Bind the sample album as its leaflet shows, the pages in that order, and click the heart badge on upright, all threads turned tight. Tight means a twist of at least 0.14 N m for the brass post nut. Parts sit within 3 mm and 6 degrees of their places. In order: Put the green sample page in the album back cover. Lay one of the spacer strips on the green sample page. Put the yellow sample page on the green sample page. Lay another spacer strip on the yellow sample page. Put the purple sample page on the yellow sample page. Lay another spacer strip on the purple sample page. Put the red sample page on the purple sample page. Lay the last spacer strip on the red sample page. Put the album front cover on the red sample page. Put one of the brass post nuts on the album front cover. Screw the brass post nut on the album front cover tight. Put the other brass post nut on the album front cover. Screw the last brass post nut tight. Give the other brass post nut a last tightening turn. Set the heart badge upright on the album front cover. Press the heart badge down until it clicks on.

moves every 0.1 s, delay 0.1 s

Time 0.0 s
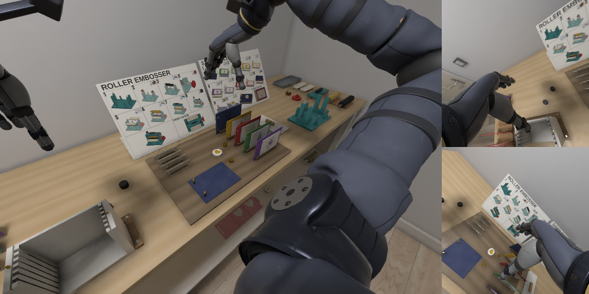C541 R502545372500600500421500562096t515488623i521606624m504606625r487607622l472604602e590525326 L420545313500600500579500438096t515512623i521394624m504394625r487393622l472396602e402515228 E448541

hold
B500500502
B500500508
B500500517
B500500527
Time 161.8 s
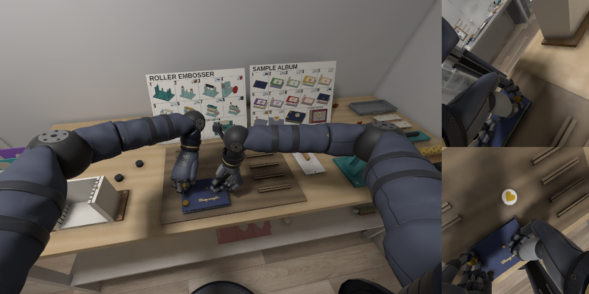C546 R494633330437570466561572534000t516542624i524552625m505547623r490541560l479540555e586570320 L469633334501600500532500595014t515468625i525440626m506438626r489458556l478459551e426563306 E490546

Lt500505500i500495500m500495500r500500501l500500501
Lr500501502
Lt500502499m500499499r500502506l501502505
Li499499500r500501504l501501503
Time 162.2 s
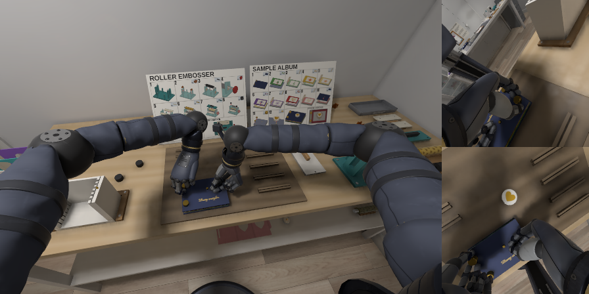C546 R494633330437570466561572534000t516542624i524552625m505547623r490541560l479540555e586570320 L469633334500600499535500594024t515473625i524435626m506433626r490458558l478459552e426563306 E490546

L500500500500493500500l501502504
L500500500501473500500r500500502l501501503
L500501500501454500500e474505492
L499500499500445500500r500500502
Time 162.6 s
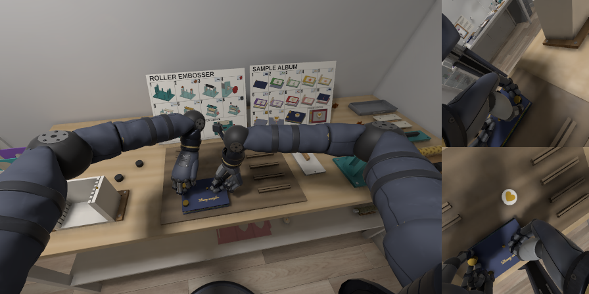C546 R494633330437570466561572534000t516542624i524552625m505547623r490541560l479540555e586570320 L469633333500600501510499600023t515472624i524434626m506434625r490459562l479461557e420565305 E490546

L499499499500443500500r500500502l500500502e458504484
L500500499500444499500r500500502
L500500499500444499500r500500502e453499476
L500500499500443499500
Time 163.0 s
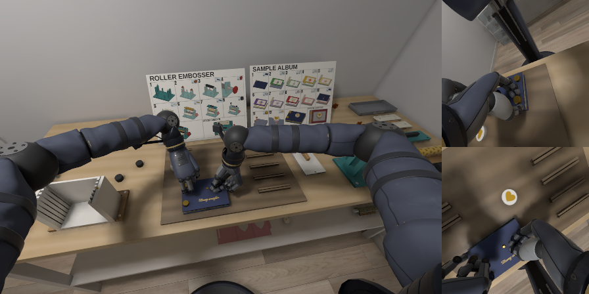C546 R494633330437570466561572534000t516542624i524552625m505547623r490541560l479540555e587570320 L469633333499600500434499575023t515472624i523434626m506434625r490459565l478461559e403566297 E490546

L500499500500444499500
Rm500505502 L500499500501446499500e464489473
L500499500501449499500e474476480
L501499499501459499500
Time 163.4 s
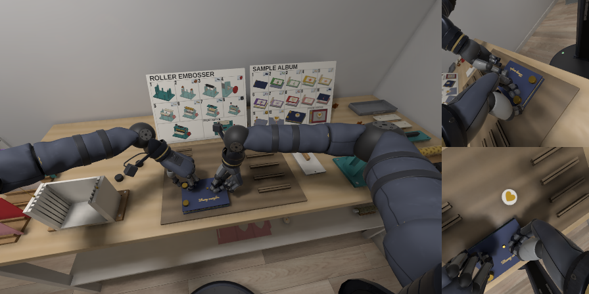C546 R495633330437570465561572534000t516542624i524552625m505547623r490541560l479540555e587570320 L469634333498600500400498504023t515473624i523434626m506434625r490459566l478461560e388561287 E490546

L501499499501469499500e492475495
L501500500500473499500
L500500500500474499500
L501500498500474499500e496498496
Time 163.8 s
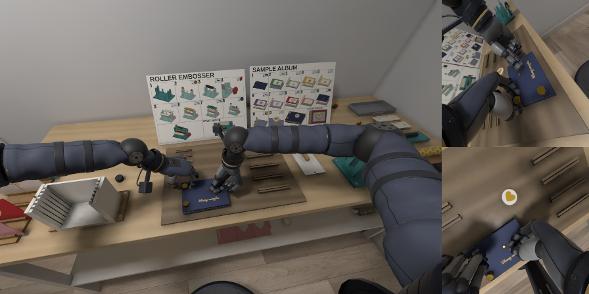C546 R494634330437570465561572534000t516542624i524552625m505547622r490541560l479540555e586570320 L469634333499600500409499458023t515473624i523434626m506434625r490459566l478461560e386551285 E490546

Re501502500 L502500498500473500500e492520492
L501500500500471500500e491536490
L500500502500470500500t500498500i500503500m501502500e495539492
L500500502500462500500t500496500i500505500m501504500e504546496
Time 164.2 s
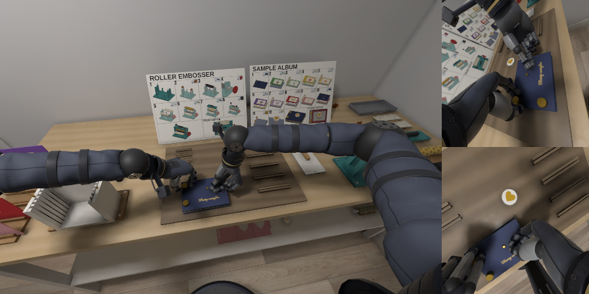C546 R494633330437570466561572534000t516542624i524552625m505547622r490541560l479540555e587569320 L469633332500600500433500426023t515472624i523434626m506434625r490459566l478461560e383562282 E490546

L500500502500451500500i500506500m500505500
L500500502501445500500t500496500i500506500m500505500
L501500502501445500500t500497500i500506500m499500500
L501500500500464501500t500499500i500501500m500501500
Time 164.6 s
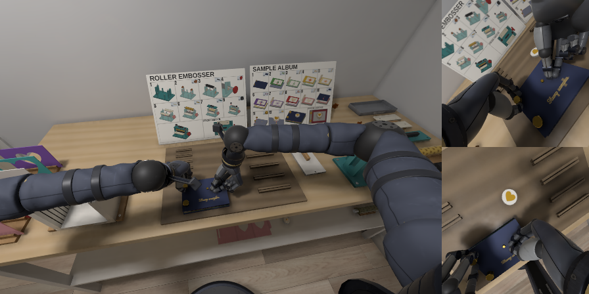C546 R494633330437570466561572534000t516542624i524552625m505547622r490541560l479540555e587569320 L469633333501600500498500400014t515469624i524441626m506438626r490459566l478461560e393578287 E490546

Lt501495499i499502499m500503499r500500499l501499499
L500501500500501501500t501493498m500505498r500500497l501500497
L500501500500506500500t501495498m500504498l501500497
L500500500500524500500r500500497l501500497e483488490
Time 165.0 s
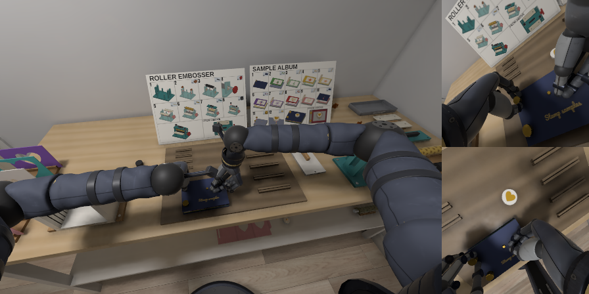C546 R494633330437570466561572534000t516542624i524552625m505547622r490541560l479540555e586569320 L469633333500600501517501401013t515468624i523442626m506438625r490459564l479461558e395579288 E490546

L499500499499545501500m500503499r500500497l501500497
L499500499500552500500t500495499i500502499e469475479
L499500499500549500500t499494499r500499497l500499498
L499500499500545500500i500503499m500504499l500499498
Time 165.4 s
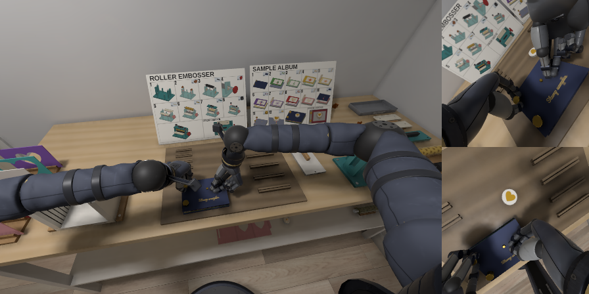C546 R495633330437570466561572534000t516542624i524552625m505547622r490541560l479540555e587569320 L469633333499600500458500409012t516468624i524442625m506439625r490459560l479461555e384570281 E490546

L499500500500540499500m500504498r500499497
L499500501500535499500l500499498
L499500501500533499500t498494498r500499498
L499499501500533499500
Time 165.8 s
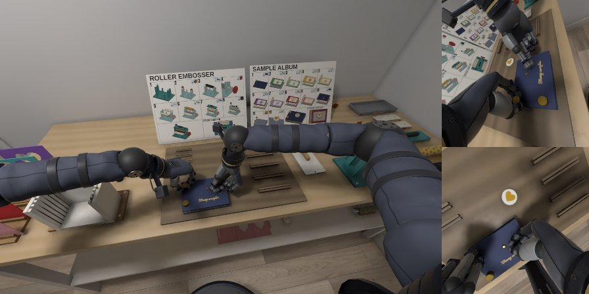C546 R494633330437570466561572534000t516542624i524552625m505547622r490541560l479540555e586569320 L469633333499600500416499446012t516467624i524442625m506439625r490458557l479459552e383563281 E490546

L499499502500534500500e509502509
L500499502500536500500r500499499l500499499
L500499501500538499500
L500500501499546499500e524512520
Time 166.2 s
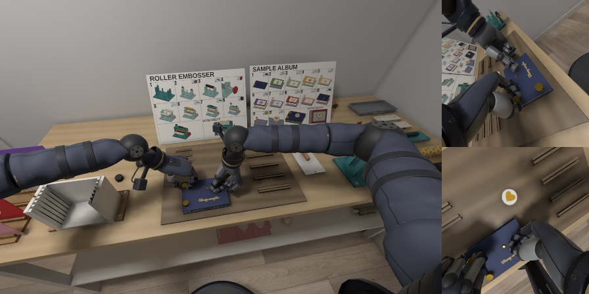C546 R494633330437570466561572534000t516542624i524552625m505547622r490541560l479540555e586569320 L469633333499600501400499493012t516467624i524442625m506438625r490457556l478459551e387566285 E490546

L500500502499555500500
L501499502500560500500
L501499502500561500500e549501531
L501499501499561500500
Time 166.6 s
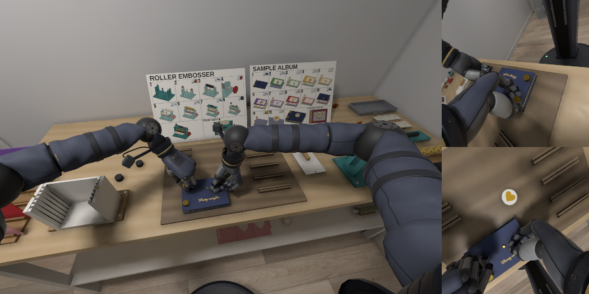C546 R494633330437570466561572534000t516542624i524552625m505547622r490541560l479540555e586569320 L468633333500600501426499567012t516467624i524442625m506438625r490457556l478458551e404569297 E490546

L502499501499561501500e551493524
L502499501500561501500
L502499501500558501500t498496499i499501499m500503499e539490514
L502499501499541501500t499499500i500501500m500501500
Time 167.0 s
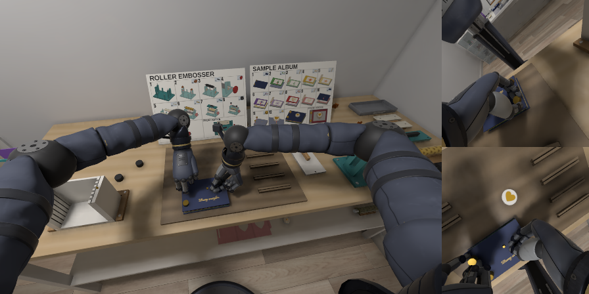C546 R494633330437570465561572534000t516542624i524552625m505547622r490541560l479540555e586569320 L468633333500600501505499600012t516467624i524442625m506439625r490457556l478458551e422566305 E490546

L502499500499521501500t500501500i500499500m500499500
L501499500500510500500t500502500i500498500m500498500
L500499500500502500500t500503500i500497500m500496500
L500500500500480500500t500503500
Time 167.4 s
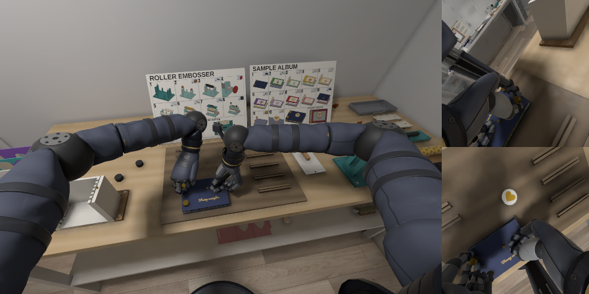C546 R494633330437570465561572534000t516542624i524552625m505547622r490541560l479540555e587569320 L469633333500600500534500594016t516469624i524440625m507437625r490457556l478458551e425565306 E490546

L500501500500457500500t500501500i500498500m500499500e478506493
L499501500500446500500
L499500499500444499500i500496500r500501502l500501501
L500500499500443499500t500501500m500499500r500500504l501503503e454505479
